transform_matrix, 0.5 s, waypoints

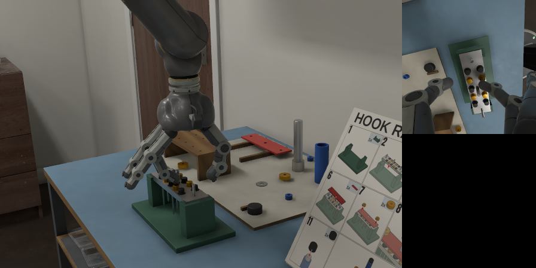R 503 -204 110, 0 -1 -100, -94 34 0, 54, tips 0 -47 172, 30 122 159, 0 30 170, -30 122 159. Base. Camera -24 -1138 540, 49 82 -31, 85 -53 -5
matrix: -0.338 -0.941 -0.004 0.503 -0.941 0.338 -0.009 -0.204 0.010 0.000 -1.000 0.110; gripper: 0.054; thumb: 0.000 -0.047 0.172; index: 0.030 0.122 0.159; middle: 0.000 0.030 0.170; ring: -0.030 0.122 0.159
base: 0.000 0.000 0.000

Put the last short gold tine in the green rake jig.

matrix: -0.337 -0.941 -0.002 0.501 -0.941 0.337 -0.009 -0.204 0.009 -0.001 -1.000 0.101; gripper: 0.152; thumb: 0.000 -0.082 0.176; index: 0.030 0.124 0.157; middle: 0.000 0.095 0.173; ring: -0.030 0.124 0.157
